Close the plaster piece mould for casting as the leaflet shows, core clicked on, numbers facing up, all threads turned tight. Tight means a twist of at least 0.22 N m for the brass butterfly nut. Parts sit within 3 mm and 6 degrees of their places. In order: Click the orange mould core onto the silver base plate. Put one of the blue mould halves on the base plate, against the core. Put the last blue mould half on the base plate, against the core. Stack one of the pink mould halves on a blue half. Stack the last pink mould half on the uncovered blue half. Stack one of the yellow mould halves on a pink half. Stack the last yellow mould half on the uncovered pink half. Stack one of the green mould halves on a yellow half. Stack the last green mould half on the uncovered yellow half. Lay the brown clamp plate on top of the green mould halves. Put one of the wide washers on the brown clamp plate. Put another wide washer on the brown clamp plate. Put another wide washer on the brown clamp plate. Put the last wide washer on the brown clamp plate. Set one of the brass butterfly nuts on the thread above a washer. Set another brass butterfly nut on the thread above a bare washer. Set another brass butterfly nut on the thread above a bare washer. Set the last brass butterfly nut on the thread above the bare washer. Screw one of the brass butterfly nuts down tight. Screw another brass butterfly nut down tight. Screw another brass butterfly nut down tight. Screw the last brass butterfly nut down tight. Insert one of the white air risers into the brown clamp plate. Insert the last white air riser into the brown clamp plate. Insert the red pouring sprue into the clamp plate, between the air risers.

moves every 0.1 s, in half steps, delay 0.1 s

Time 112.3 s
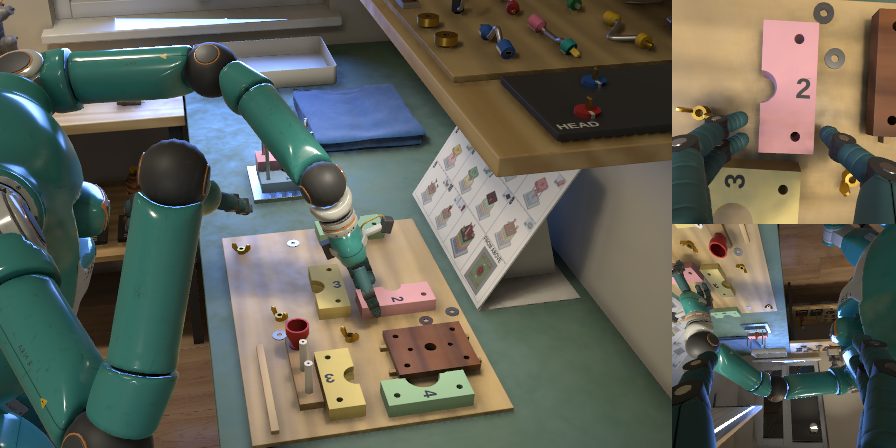C531 R452637484487564576401500483126t500425646i512574647m488574647e441664408 L515711539533594506519500402069t500544646i512457647m488457646e448628586

L500504500
hold
hold
Lt500496500i500504500m500504500
Lt500488500i500512500m500512500
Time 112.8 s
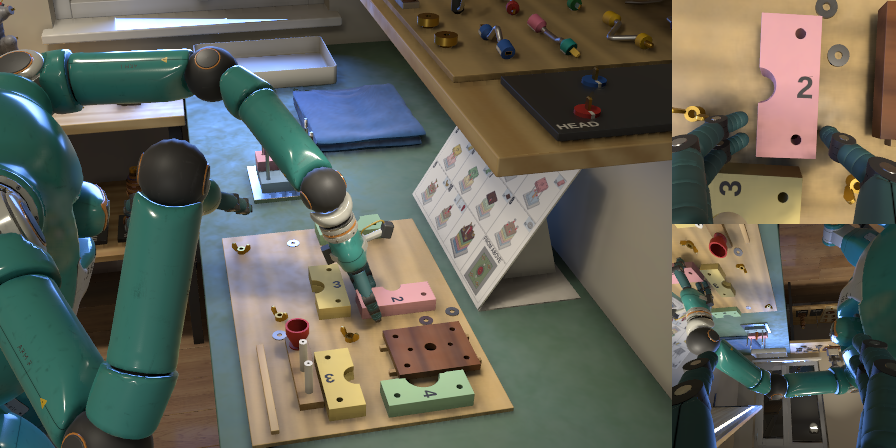C531 R452637484487564576401500483126t500425646i512574647m488574647e441664408 L515711539534594506519500402069t500544646i512458647m488457646e448628586

Lt500488500i500512500m500512500
Lt500493500i500507500m500507500
Lt500500499i500499500m500499500
L500500500t500495498i500503499m500502499
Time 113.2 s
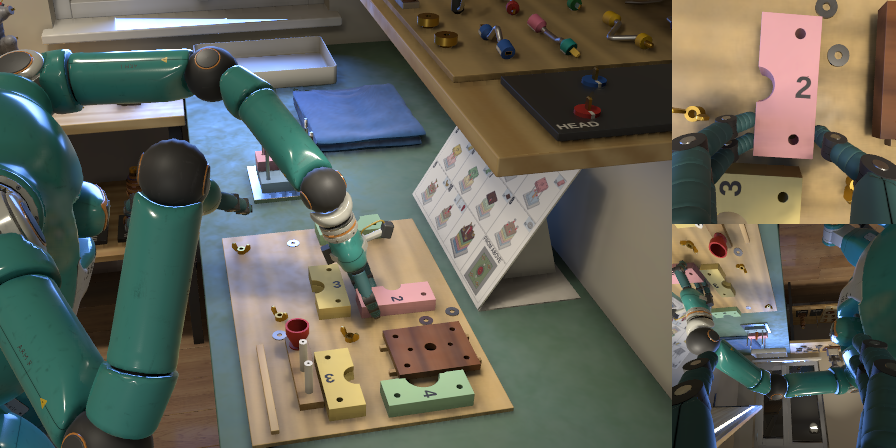C531 R452637484487564576401500483126t500425646i512574647m488574647e441664408 L515711539534594506519500402052t500535645i512466647m488465646e448628586

Lt500489497i500507498m500506498
Lm500507499
Lt500487498i500511498m500511499
hold
Lt500487498
hold
L502500499
L510500502
L520498504
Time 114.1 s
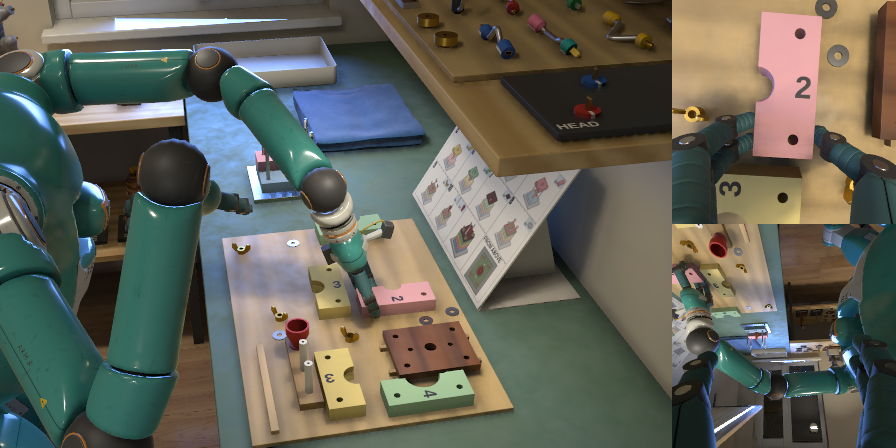C531 R452637484487564576401500483126t500425646i512574647m488574647e441664408 L516711539533594506518500402050t500534645i512467646m488467646e448628586

L522498505
L520500504t500490498i500508499m500508499
L513500503t500497500i500503500m500503500
Lt500501500i500499500m500499500
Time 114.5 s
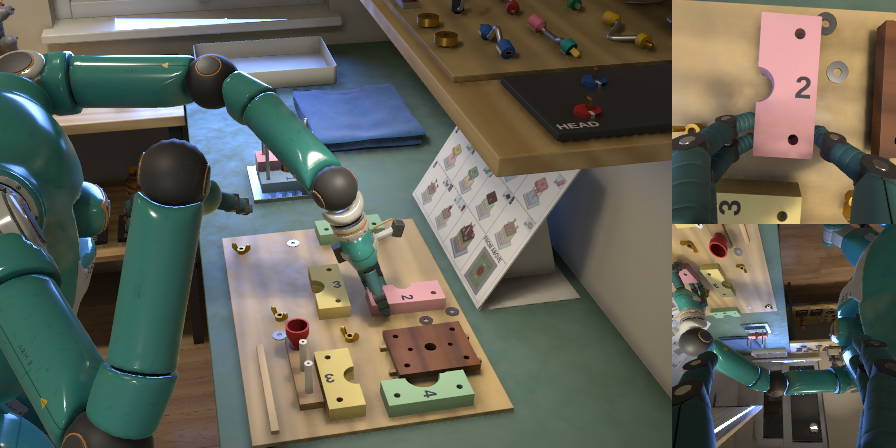C531 R452637484487564576401500483126t500425646i512574647m488574647e441664408 L520711540533594506519500402051t500534645i512467646m488466647e448631584

Lt500502500i500498500m500498500
Lt500503500i500497500m500497500
Lt500504500i500496500m500496500
Lt500508500i500493500m500493500
hold
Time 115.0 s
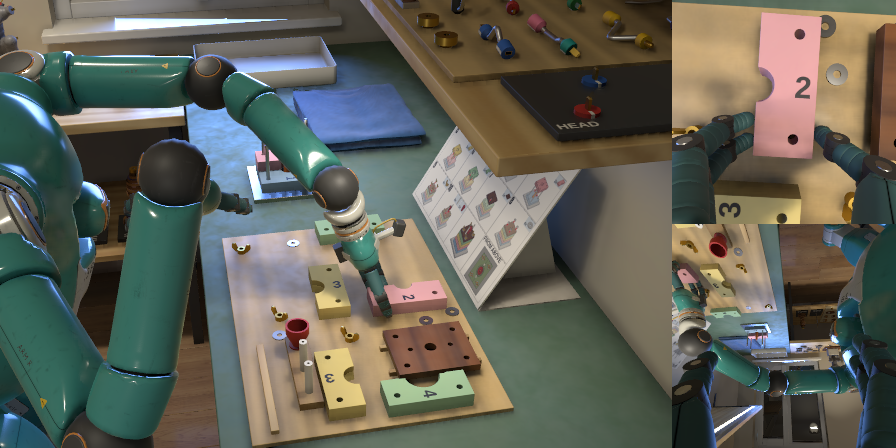C531 R452637484487564576401500483126t500425646i512574647m488574647e441664408 L520711540534594506519500402061t500540646i512462647m488461647e448631584

Li500495500
Lm500498500
hold
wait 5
L500490500
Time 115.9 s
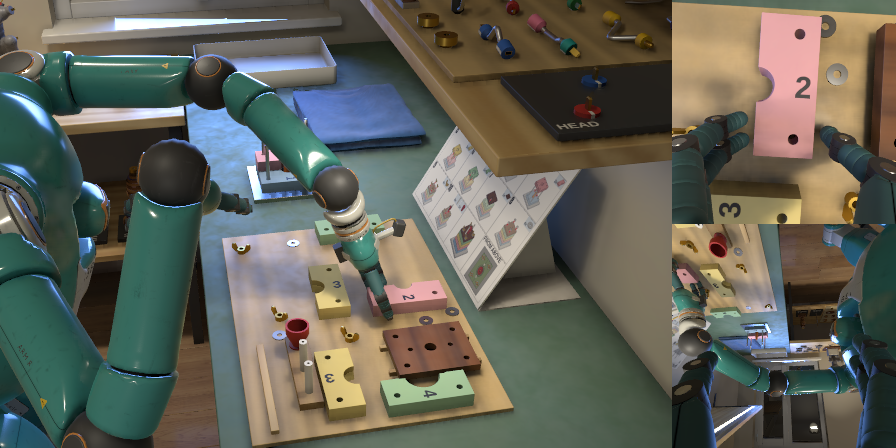C531 R452637484487564576401500483126t500425646i512574647m488574647e441664408 L520711540534594506519500402070t500544645i512457647m488458647e448631584

L498476501500498500500
L496462509501488497500
L492458520501474497500t500504500i500496500m500495500
L484464535503454496500t500512500i500487500m500487500
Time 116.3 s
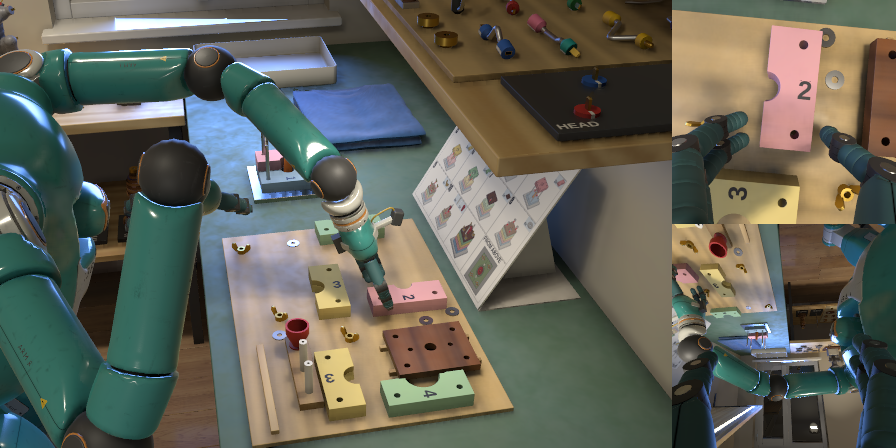C531 R452637484487564576401500483126t500425646i512574647m488574647e441664408 L519704542534593510528500404071t500545646i512456647m488457647e448625586

L477476547504436496500t500517500i500480500m500480500e495462498
L473488558505422493500t500525500i500477500m500475500
L469498564507414492500t500523498i500475497m500475497
L469504569509410496500
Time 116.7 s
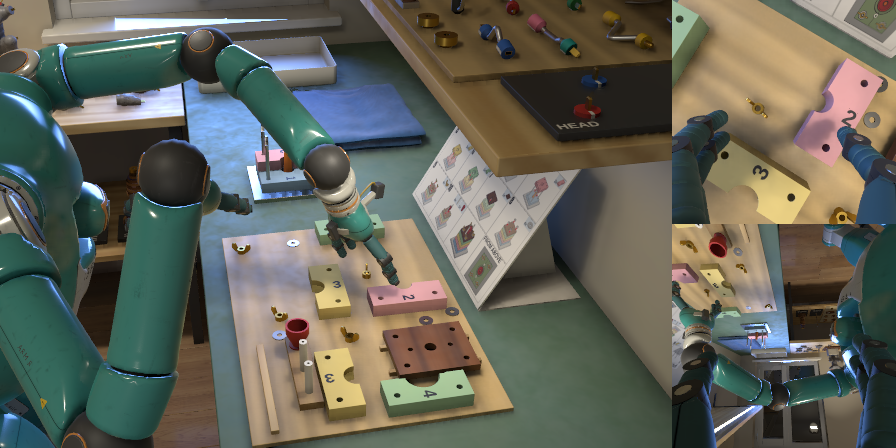C531 R452637484487564576401500483126t500425646i512574647m488574647e441664408 L513701555527591531575500434124t500571646i512430647m488429647e447619585

L471506568509410496500t500509497m500492497
L474506560510420497500t500506498
L478502549509434500500
L484502535506452499500t500501499
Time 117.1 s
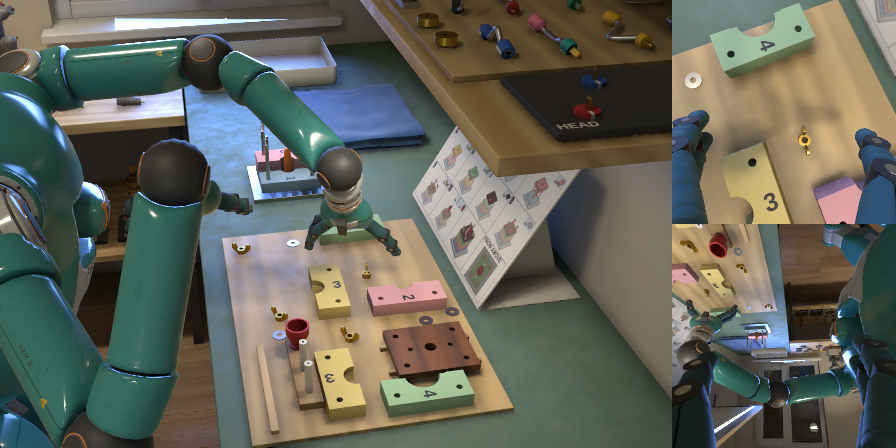C531 R452637484487564576401500483126t500425646i512574647m488574647e441664408 L507701569505588547599500489126t500581643i512421644m488421644e448623583

L491502522504472500500
L496500511503488501500
hold
L500500500500500500500
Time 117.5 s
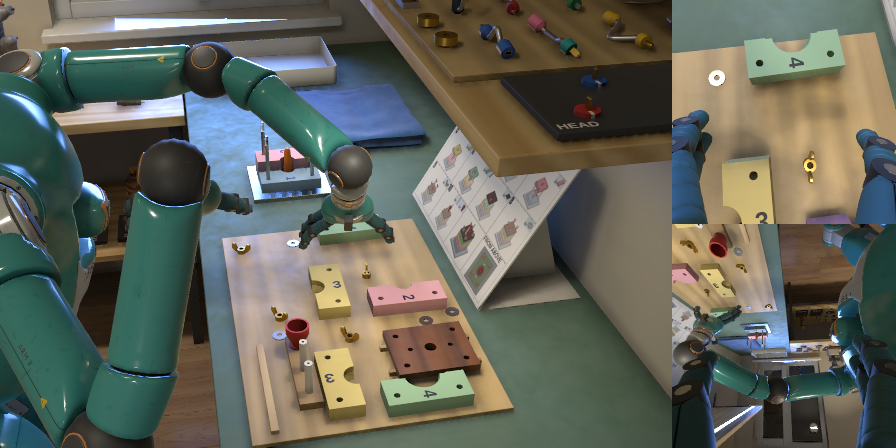C531 R452637484487564576401500483126t500425646i512574647m488574647e441664408 L506702572499587549600500502126t500580642i512421644m488421644e448625583

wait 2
B500498501
B501494502
L501500497 B503489504
B504484505
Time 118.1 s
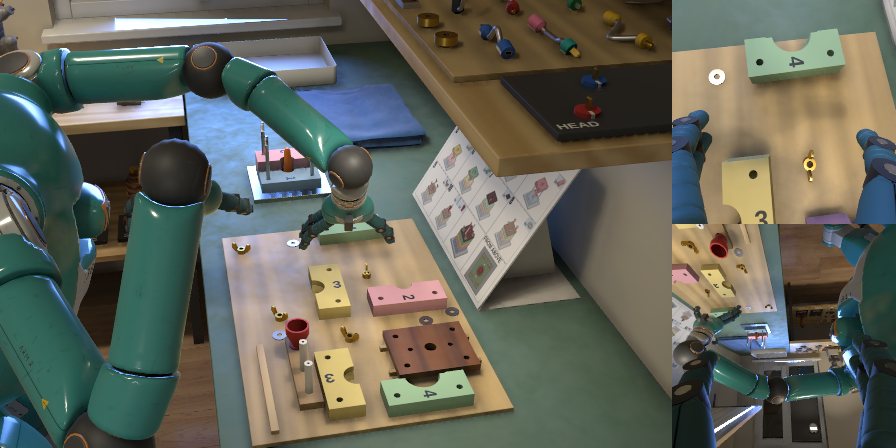C531 R453637483487564576402500483126t500425646i512574647m488574647e443664406 L506702571499587549600500502126t500580642i512421644m488421644e449625581

B504480506
B505477508
B506474509
B507471510
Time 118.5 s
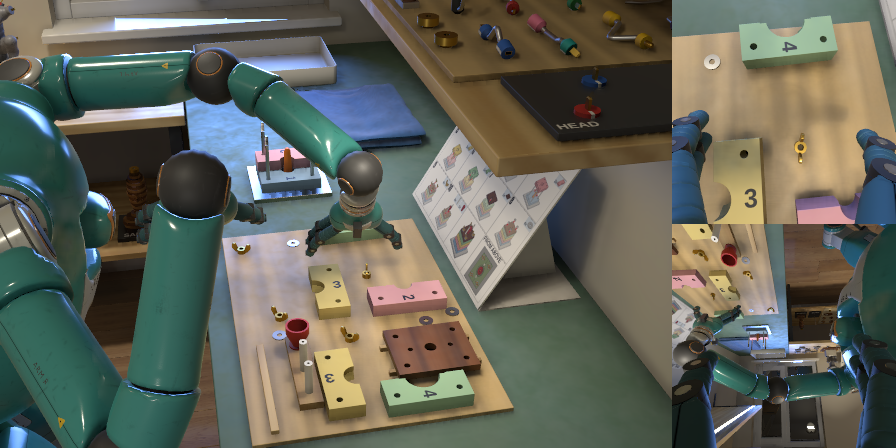C531 R459637476485564575402500480126t500425646i512574647m488574647e450664399 L510702565498587549600500505126t500580642i512421644m488421644e452625574

B507468511
B508466511
B508464512
B508463512
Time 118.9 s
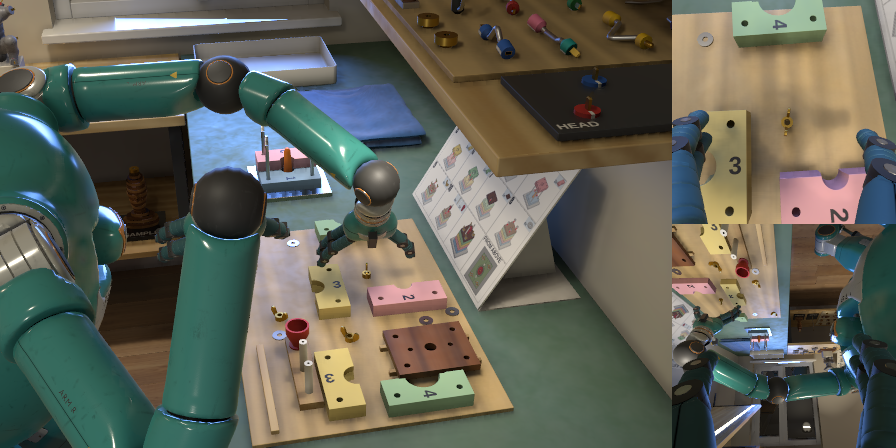C531 R468637465482564575403500477126t500425646i512574647m488574647e462664388 L516702556496587548600500508126t500580642i512421644m488421644e457625563

B509463513
B509464513
B508465512
B508465511
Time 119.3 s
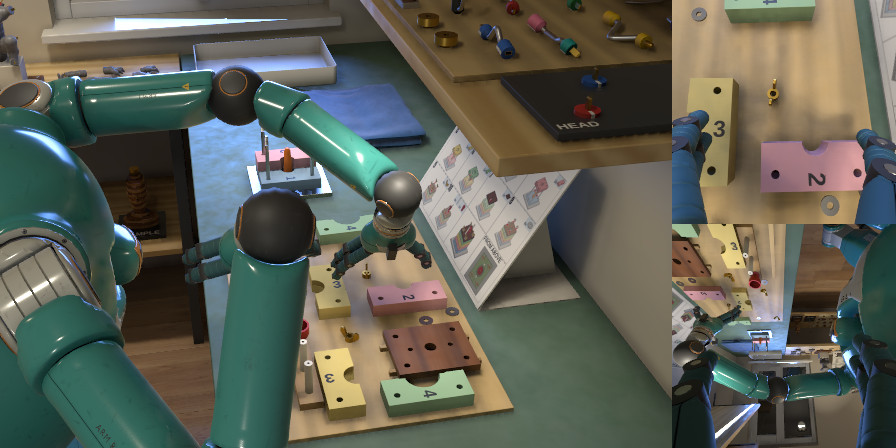C531 R478637455479564574404500473126t500425646i512574647m488574647e475664377 L523702547494587548599500512126t500580642i512421644m488421644e464625552

B507467511
B507469511
B507472510
B506475508
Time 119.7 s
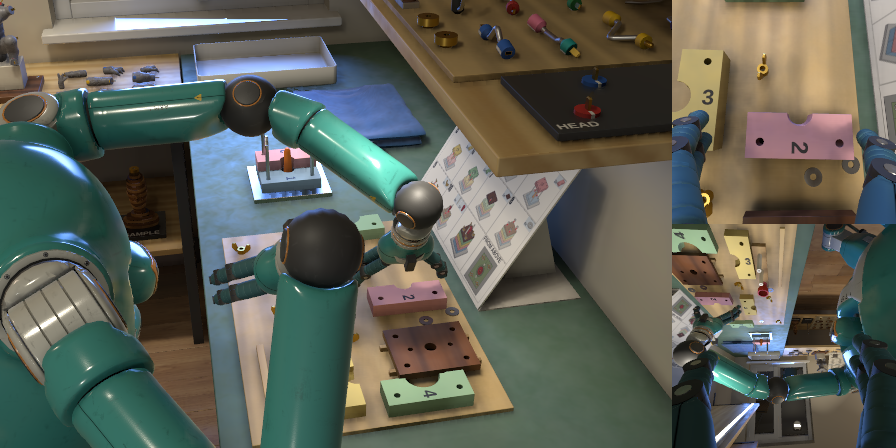C531 R487637446477564573405500470126t500425646i512574647m488574647e486664369 L528702540492587548599500515126t500580642i512421644m488421644e469625543

B505478507
B504482506
B503486505
B502491503
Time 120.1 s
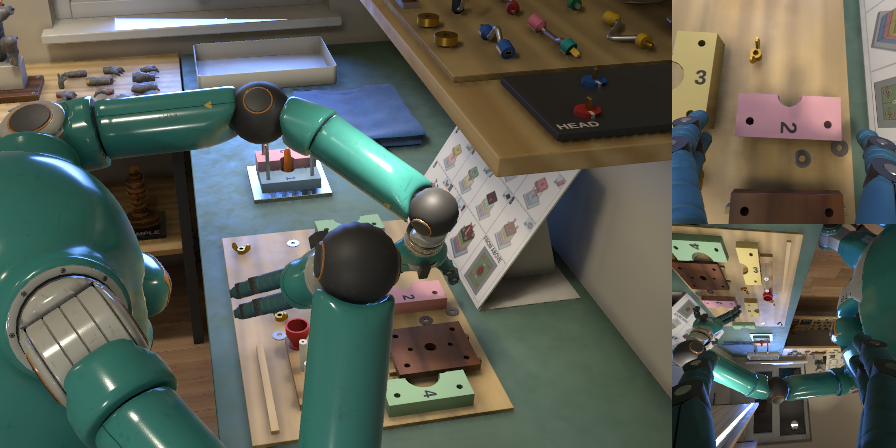C531 R493637441476564573405500468126t500425646i512574647m488574647e493664363 L532702535491587548599500517126t500580642i512421644m488421644e473625537

B501496502
hold
hold
hold
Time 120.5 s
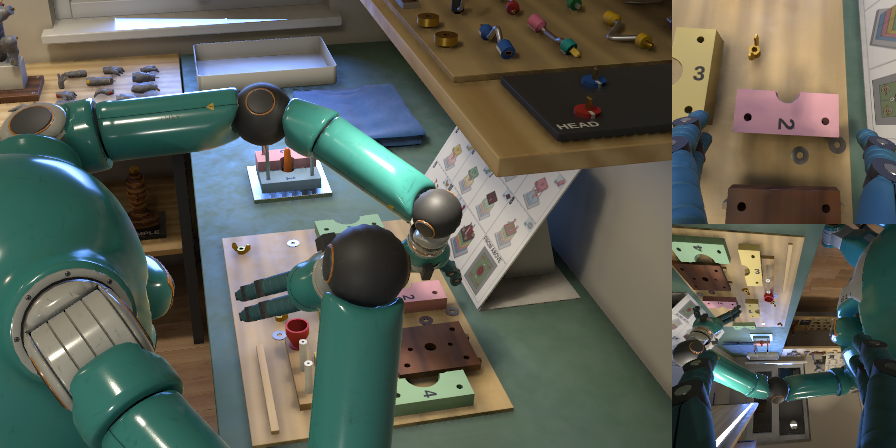C531 R493637440475564573405500468126t500425646i512574647m488574647e494664363 L532702535491587548598500518126t500580642i512421644m488421644e473625537

hold
L499512507
L498526514
L498538519500502500500
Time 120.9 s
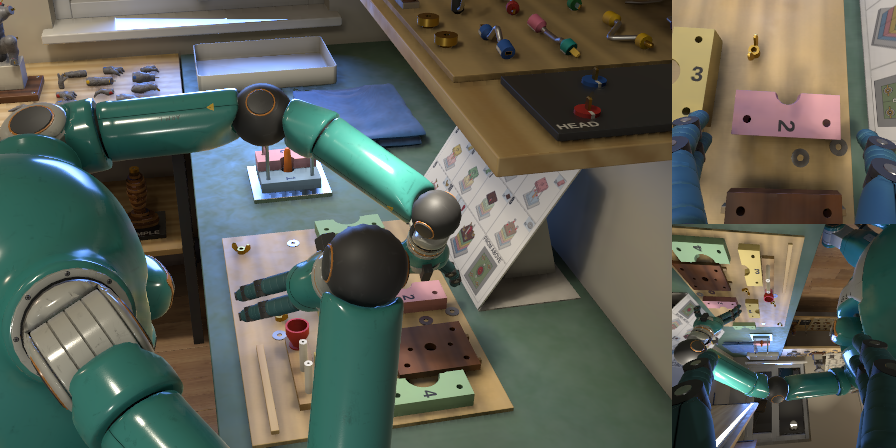C531 R493637440475564573405500468126t500425646i512574647m488574647e494664363 L532704537491587548598500518126t500580642i512421644m488421644e473626538

L499540516
L498532510
L499520503
L500508500
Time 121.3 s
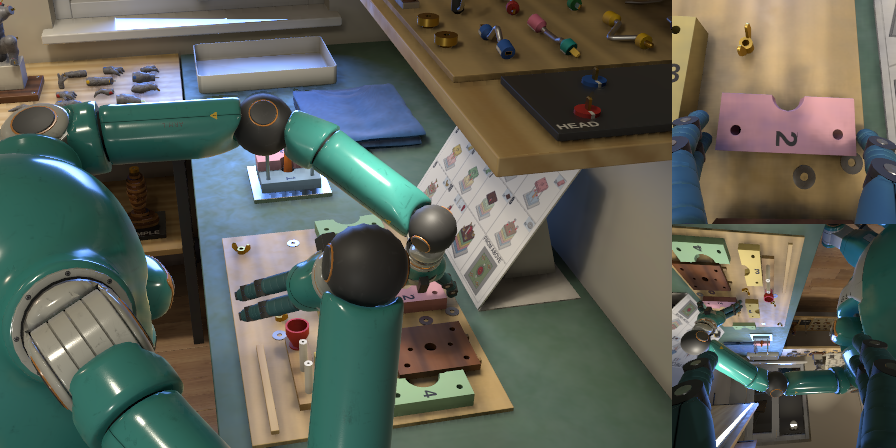C531 R493637440475564573405500468126t500425646i512574647m488574647e494664363 L532711539492587548599500517126t500580642i512421644m488421644e474631539

hold
hold
Lt500491503i500510502m500508503
Lt500487503i500513502m500512503
hold
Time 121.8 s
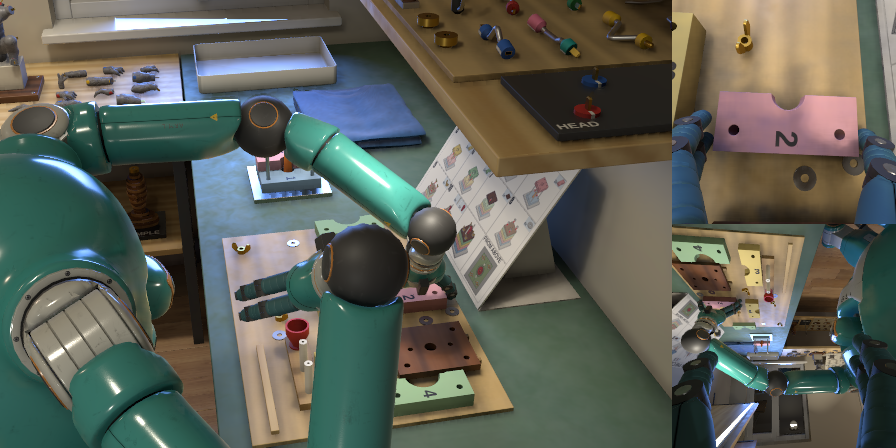C531 R493637440475564573405500468126t500425646i512574647m488574647e494664363 L532712539492587548599500517126t500574644i512429646m488427646e474631539

Lt500504500i500502501m500504501
L500500500t500494504i500512504m500509503
Lt500478507i500522505m500519505
Lt500464507i500529504m500527505
